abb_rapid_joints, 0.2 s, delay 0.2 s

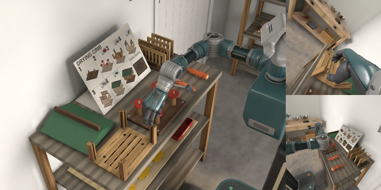R joints 86 7 -82 96 84 -52 -4, 435 260 980, 10 14 -99, -2 99 14, 46, tips 15 17 124, 23 77 125, 6 77 125, -10 40 66, -22 39 59. Torso joints 641. Base. Camera -125 1113 2063, 43 -60 -68, -82 -57 -2
MoveAbsJ [86.0,7.0,-82.4,95.6,83.6,-52.4,-3.7], vmax, fine, tool0;
g_MoveTo 45.7;
Set_thumb [14.7,16.6,124.1];
Set_index [23.5,77.1,125.2];
Set_middle [6.4,77.5,125.0];
Set_ring [-10.0,40.2,65.9];
Set_little [-21.6,39.5,59.1];
Set_torso [640.7];
Set_base [0.0,0.0,0.0];

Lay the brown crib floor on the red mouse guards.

MoveAbsJ [85.3,7.2,-82.8,96.0,82.3,-51.6,-3.4], vmax, fine, tool0;
g_MoveTo 45.5;
Set_thumb [14.8,16.3,124.1];
Set_ring [-10.0,40.1,65.5];
Set_little [-21.5,39.6,58.7];
Set_base [0.0,0.1,0.0];
